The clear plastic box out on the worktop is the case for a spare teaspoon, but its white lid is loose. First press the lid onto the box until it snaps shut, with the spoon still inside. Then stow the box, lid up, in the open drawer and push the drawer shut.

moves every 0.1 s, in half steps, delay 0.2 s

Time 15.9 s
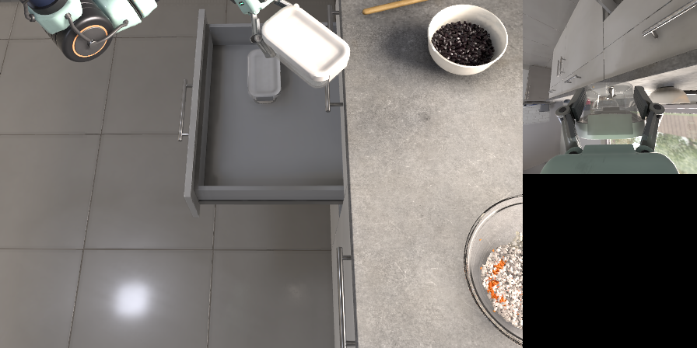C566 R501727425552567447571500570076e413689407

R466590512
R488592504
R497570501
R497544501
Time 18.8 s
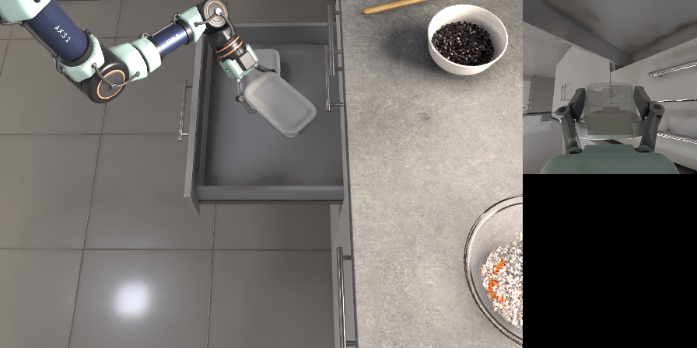C566 R490789429552567447572500570076e411723407

R500540500e501540503
R499540502e502540501
R499536502e500540500
R500538500e500540500
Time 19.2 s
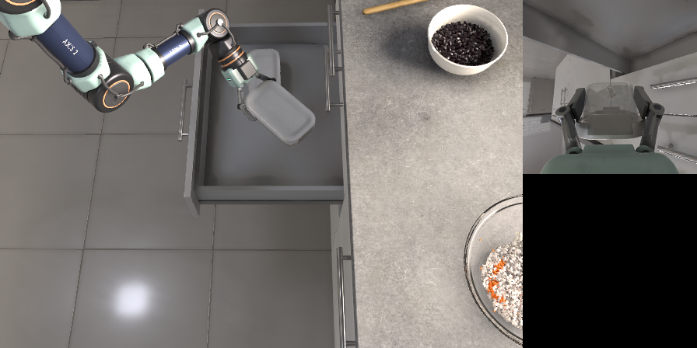C566 R490797429552567447572500570076e411732407

R500538500e500540500
R500542500e502542501
R500538500e500540500
R500538500e500542500
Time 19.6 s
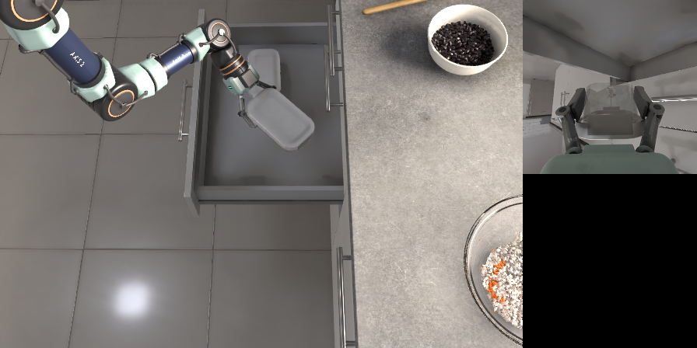C566 R490806429552567447572500570076e411741407

R500538500e500540500
R500540500e502540501
R500534500e500540500
R500528500e499540497
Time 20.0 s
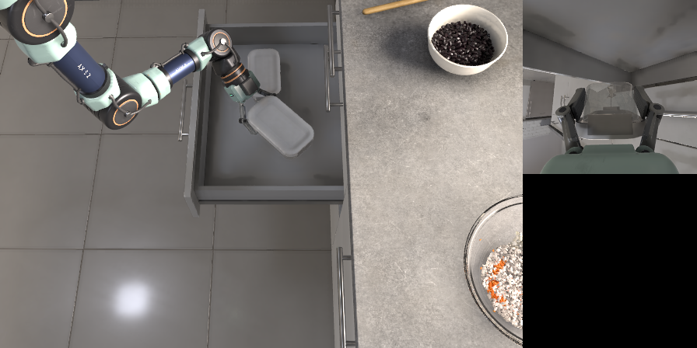C566 R490815429552567447572500570076e411750407

R500520500e499534497
R500510500e500518500
Re501506503
hold
